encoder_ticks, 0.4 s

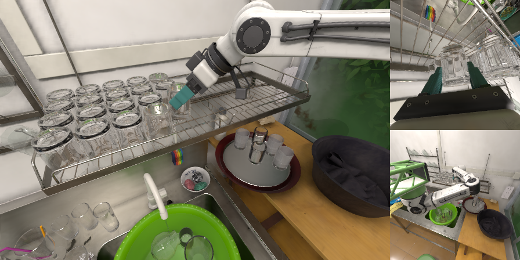R joints 51 104 -87 109 104 -46 1, 924 104 811, 36 58 -73, -85 53 0, 58. Torso joints 611. Base. Head -15 38. Camera 526 173 1015, 76 -21 -62, -26 -97 0
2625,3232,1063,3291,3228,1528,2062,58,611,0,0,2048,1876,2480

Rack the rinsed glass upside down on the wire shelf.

2615,3229,1055,3289,3216,1534,2071,49,611,0,0,2048,1876,2480
